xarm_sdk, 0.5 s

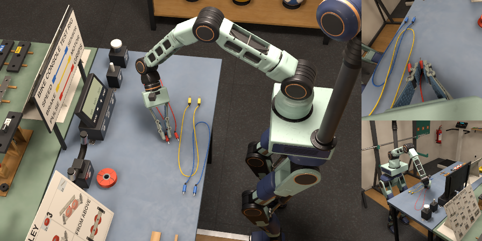R 498 85 23, -32 60 -73, 88 47 0, 10. Base. Camera 207 1069 1523, 13 -57 -81, -99 -17 -4
arm.set_servo_cartesian([498.0, 85.2, 22.9, -179.8, -43.2, 118.0])
arm.set_gripper_position(65)
base.move(0.0, 0.0, 0.0)

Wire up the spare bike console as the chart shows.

arm.set_servo_cartesian([506.2, 81.4, 55.4, -179.8, -43.1, 109.1])
arm.set_gripper_position(2)
